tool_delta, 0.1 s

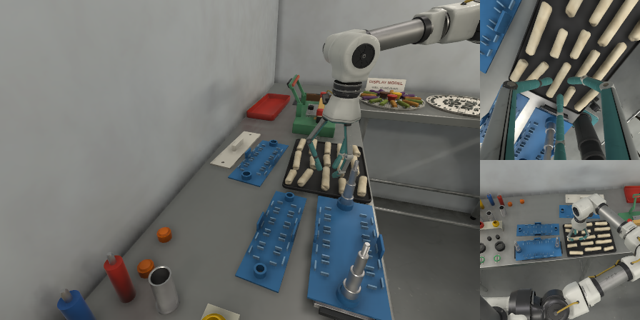R 239 368 556, 0 100 0, 95 0 -32, 38, tips 0 -25 200, 22 13 199, -22 13 199. Base. Camera 414, -1 52 86, 100 2 0

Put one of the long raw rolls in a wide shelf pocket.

R500499523500500500497t500503500i498499500m502499500 B500500500
